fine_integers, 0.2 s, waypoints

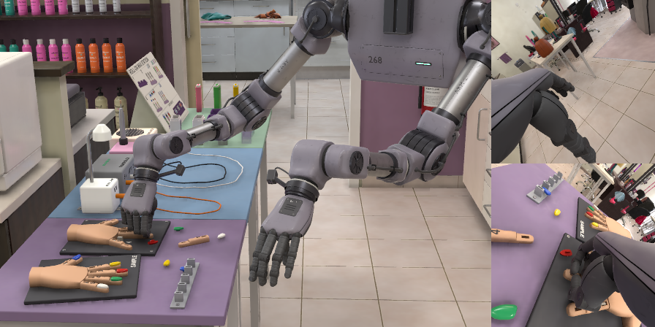R 469 -495 13, -3 -4 -100, 93 37 -4, 0, tips 13 39 104, 21 52 104, 5 43 74, -11 40 66, -27 38 59. L 676 16 139, 14 -4 -99, -99 -11 -14, 96, tips 15 12 123, 26 -105 124, 5 -106 125, -16 -106 122, -40 -102 103. Base. Camera 1729 705 739, -78 -55 -30, -57 82 -2
46881,-49548,1308,-17561,-25949,760,0,1329,3896,10436,2146,5222,10444,500,4340,7414,-1128,3974,6587,-2706,3768,5936,67583,1569,13855,-22795,20551,-2004,9600,1503,1198,12309,2592,-10545,12443,500,-10622,12529,-1612,-10634,12168,-3973,-10204,10317,0,0,0

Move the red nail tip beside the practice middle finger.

46482,-49258,427,-17520,-25787,1065,186,1544,3542,10759,2248,5844,10953,500,4347,7412,-1134,3991,6641,-2717,3780,5922,67517,1750,13847,-22791,20551,-1987,9600,1500,1195,12310,2592,-10540,12445,500,-10616,12531,-1612,-10633,12168,-3972,-10201,10319,17,1,3
